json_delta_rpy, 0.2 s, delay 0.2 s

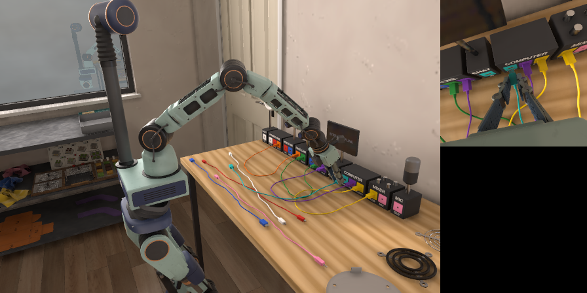R 686 -253 53, 51 0 -86, -1 -100 0, 18. Base. Camera -215 -1141 685, 37 85 -36, 90 -42 -6

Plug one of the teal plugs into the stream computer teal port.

{"arm": {"position": {"x": 6.8, "y": -0.3, "z": -0.6}, "grip": 0.00}}
